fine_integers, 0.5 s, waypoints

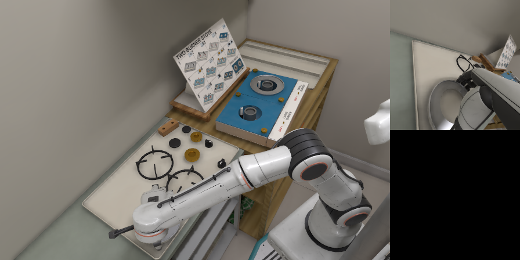R 429 493 18, 1 -1 -100, 90 -43 1, 136, tips 22 -24 169, 30 157 171, 6 160 171, -18 156 169, -40 153 142. Base. Camera -77 595 942, 60 -36 -71, -58 -81 -8
42944,49348,1818,26486,16639,94,13630,2153,-2429,16896,2982,15747,17080,589,16005,17057,-1751,15591,16902,-3990,15314,14169,0,0,0

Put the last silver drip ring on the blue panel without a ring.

42915,49372,2043,26478,16643,111,13630,2101,-1681,17124,2995,15046,17333,589,15739,17147,-1752,15555,16992,-3973,15270,14198,0,-6,0
